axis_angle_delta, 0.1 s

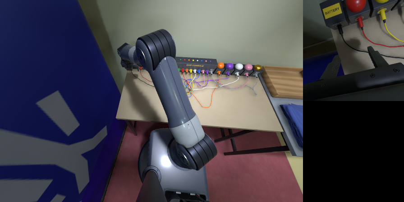R 586 348 110, 34 2 -94, 0 -100 -2, 71. Base. Head 5 62. Camera 6 160 728, 47 4 -88, 9 -100 0

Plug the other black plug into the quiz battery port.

position: -4.3 -2.0 1.7; rotation: -1.00 0.01 0.00 0.5; gripper: 10.4
base: 0.0 0.0 0.0
